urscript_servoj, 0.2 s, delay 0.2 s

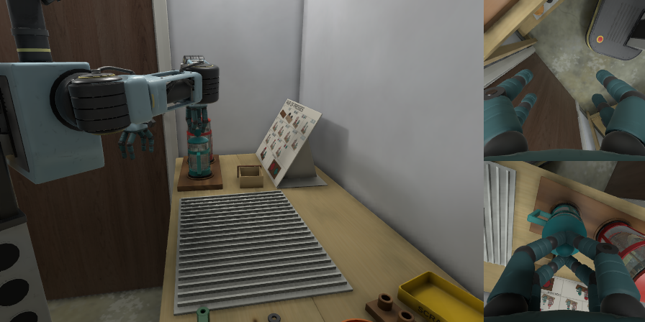R joints 93 -1 -83 56 -91 97 169, 530 38 961, -1 0 -100, 37 93 0, 0, tips 18 -3 130, 19 6 131, -19 5 131, -19 -5 130. L joints 83 62 -88 126 -95 89 -100, 383 204 880, 0 0 -100, -97 -26 0, 80, tips 19 48 131, 19 -48 131, -19 -48 131, -19 48 131. Torso joints 637. Base. Camera -188 -791 1201, 72 62 -32, 65 -76 -1
servoj([1.6295, -0.0258, -1.4551, 0.9703, -1.5828, 1.7015, 2.9463]) # right
rq_move(255) # right
set_thumb([0.018, -0.003, 0.130]) # right
set_index([0.019, 0.006, 0.131]) # right
set_middle([-0.019, 0.005, 0.131]) # right
set_ring([-0.019, -0.005, 0.130]) # right
servoj([1.4548, 1.0779, -1.5292, 2.2033, -1.6550, 1.5566, -1.7533]) # left
rq_move(73) # left
set_thumb([0.019, 0.048, 0.131]) # left
set_index([0.019, -0.048, 0.131]) # left
set_middle([-0.019, -0.048, 0.131]) # left
set_ring([-0.019, 0.048, 0.131]) # left
set_torso([0.637])
set_base([0.000, 0.000, 0.0000])

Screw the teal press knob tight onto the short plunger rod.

servoj([1.6249, -0.0253, -1.4587, 0.9730, -1.5848, 1.6980, 2.9482]) # right
rq_move(218) # right
set_thumb([0.018, -0.016, 0.131]) # right
set_index([0.019, 0.016, 0.131]) # right
set_middle([-0.019, 0.016, 0.131]) # right
set_ring([-0.019, -0.016, 0.131]) # right
servoj([1.4552, 1.0788, -1.5288, 2.2045, -1.6546, 1.5568, -1.7531]) # left
rq_move(71) # left
set_base([0.000, 0.000, 0.0002])
